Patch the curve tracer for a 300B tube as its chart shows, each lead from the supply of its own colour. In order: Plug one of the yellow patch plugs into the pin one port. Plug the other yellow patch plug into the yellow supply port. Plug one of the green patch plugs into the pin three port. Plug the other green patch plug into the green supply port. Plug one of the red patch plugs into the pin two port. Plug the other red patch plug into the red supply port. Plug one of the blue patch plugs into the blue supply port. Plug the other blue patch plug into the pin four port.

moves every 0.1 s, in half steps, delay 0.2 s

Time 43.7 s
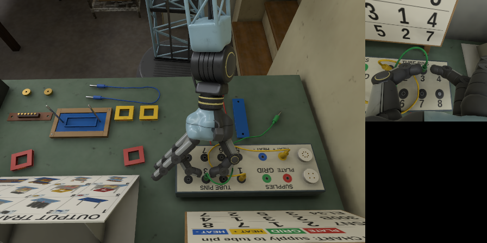C561 R511644290494569428400491500017t500478657i530624657m500519660r470621660e496502405

R503492496519502502500r500505496
R503492496517502503500t500501500r500505496
R503490496515502504500r500503497
R502492499
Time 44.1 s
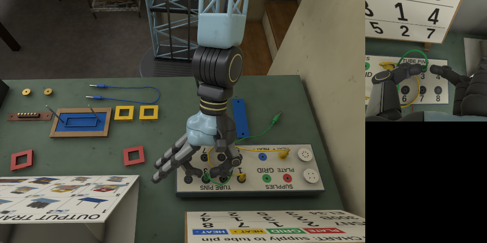C561 R511642289493580440400491499016t500479658i530625657m500519660r470623658e518502410

hold
hold
Rr500503497
hold
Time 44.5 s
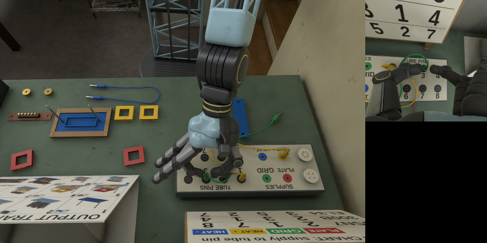C561 R511641289492583444401490499016t500479658i530625657m500518660r470622659e532507413

hold
Rt500501500m500499500r500503498
R499498498t500505500m500495500
hold
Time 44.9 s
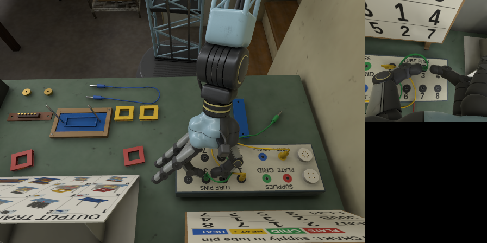C561 R511641289492583444401490499016t500479658i530625657m500518660r470622659e533507413

Rm500495500
Rt500504500m500495500
Rm500495500
R500508500t500504500m500495500
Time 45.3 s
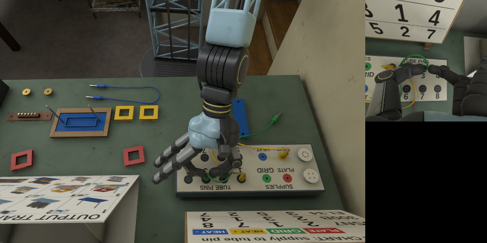C561 R511641289492583444401490499006t500484658i530625657m500513660r470624657e533508413

R499518498t500504500m500495500
R499524498t500499500m500495500
R498530501t500506496i500498502m500489494r500497503
R497534499t500514491i500494505m500479486r500493506
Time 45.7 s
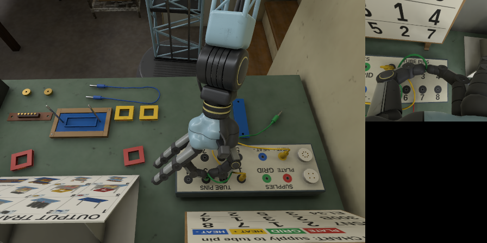C561 R511642289492582444401490500001t500486658i530625657m500510660r470625657e532508413

R499530498t500520487i500493506m500472479r500493506
R497524499i500492506m500472480r500492506
Ri500492506r500492506
R497524499i500492506r500492506
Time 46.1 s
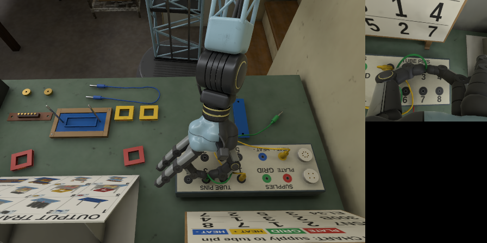C561 R511645289492582444401490499001t500485658i530619662m500510659r470618662e531510412

Ri500492505r500492505
Rt500519488i500493504m500472481r500493504
R497518499t500512492i500500499m500481487r500500499
R500512500t500499498i500511492m500499497r500511492
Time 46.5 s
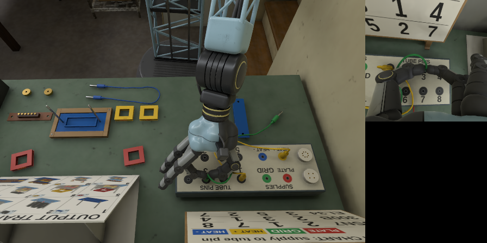C561 R511645289492582444401490499001t500485657i530609669m500510659r470609669e531510412

R500506500t500490501i500515490m500513501r500517488
R501496502t500487502m500516502r500515489
R503474514t500486503i500508494m500517503
R508454530t500489501m500507501e509448522
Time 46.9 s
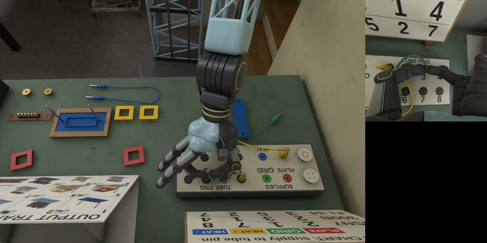C561 R511645289492583444401490500009t500482656i530619661m500514658r470620661e532511412

R517440549502506495500i500502498m500501500r500501499e524436535
R532442560507514488500t500499500e546440549
R550460562515524480500t500502500e572472552
R565484562521532474500t500504500i500503497e584502548
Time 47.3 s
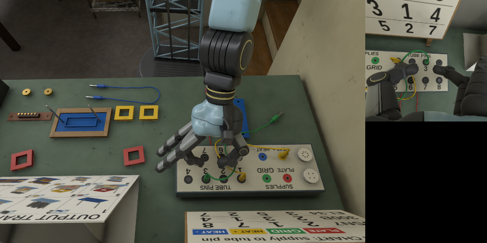C561 R514635296493583445400493502032t500470658i530623658m500525660r470625657e533501416

R577498563524540471500
R583500566527546469500
R589500568530548470500
R592506571533550471500
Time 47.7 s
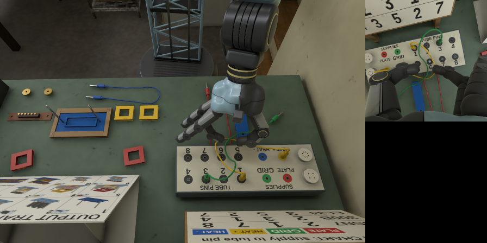C561 R528632310498591458404510527028t500473658i530622659m500524660r470625657e548497426

R595512572534554474500
R593516573535554476500
R593520573537554480500e536530518
R592524571538554482500e533536513
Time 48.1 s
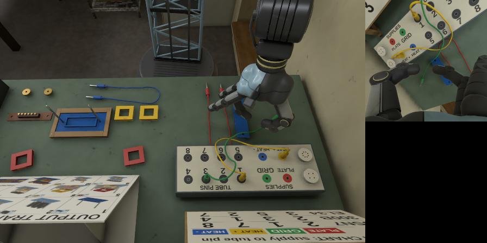C561 R548633325505598479425518564027t500474658i530622659m500524660r470625657e559500434

R589532568538552486500
R580544559532546489500
R558552545525534492500
R530552525515518495500
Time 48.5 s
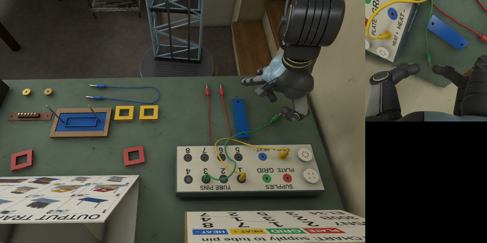C561 R567639340513599500457506590027t500474658i530622659m500524660r470625657e566507437

R512540510
R501522502502502499500
R500506500
hold
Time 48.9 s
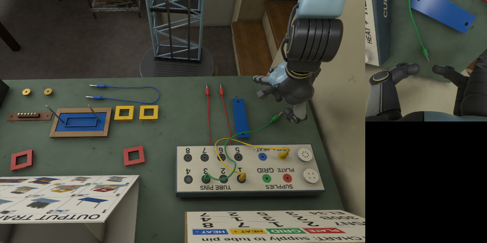C561 R573648345516598507468498595027t500474658i530622659m500524660r470625657e568514435

hold
R497520499513496485500
R496542497524494473500e435546429
R490568494525494470500e425570419
R496580497520496473500e434580432
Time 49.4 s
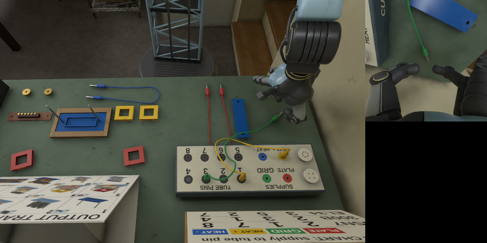C561 R574650345519598510467497594027t500474658i530622659m500524660r470625657e565516432

R501570502512498483500
R498554501
R498528501
hold
